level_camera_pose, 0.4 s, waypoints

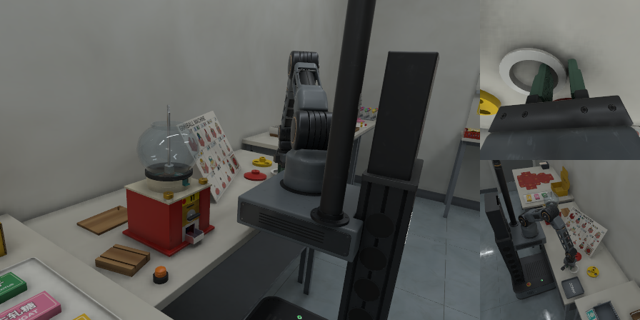R 218 450 1325, 0 100 -1, 19 -1 -98, 26. Base. Camera 464, 2 29 96, 100 -5 0
R555612581500600499519499402026 B500500500

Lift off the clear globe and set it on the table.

R551597577500600499519499402066
